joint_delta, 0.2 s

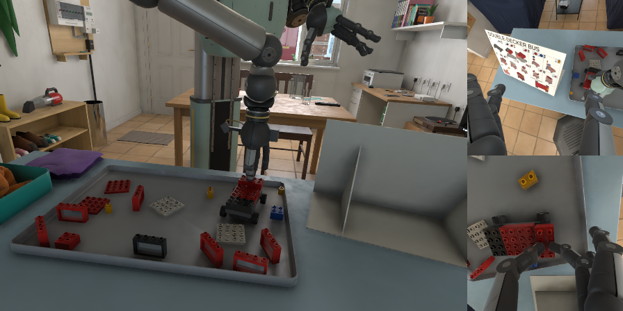R joints 86 41 -114 108 -67 -12 26, 460 -216 85, 2 -2 -100, -63 77 -3, 6, tips 0 -10 144, 23 78 145, 0 14 146, -23 77 145. L joints 131 13 -109 129 -65 -14 -100, 496 -16 393, 62 -17 -77, -50 -84 -22, 126, tips 0 76 145, 23 -103 129, 0 -74 147, -23 -103 129. Torso joints 789. Base. Camera 984 -638 410, -76 52 -38, 54 84 6

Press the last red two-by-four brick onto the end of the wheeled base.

R496498498494502496496494t500511495i500500500m500483492r500500500 L500499500500500500501500t500500500i500501500r500501500 B500500500
